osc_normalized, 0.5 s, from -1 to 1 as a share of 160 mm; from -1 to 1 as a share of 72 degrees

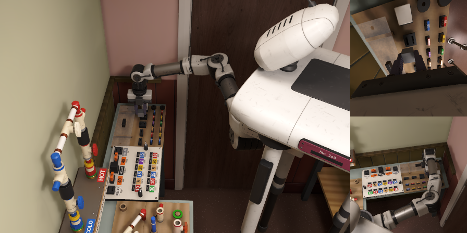R 821 -119 59, 0 1 -100, -84 -55 -1, 29. Base. Camera -33 845 1156, 42 -62 -66, -82 -57 1

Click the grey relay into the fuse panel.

[-0.164, 0.704, 0.080, 0.000, 0.000, 0.000, 1.00, 0.000, 0.000, 0.000]
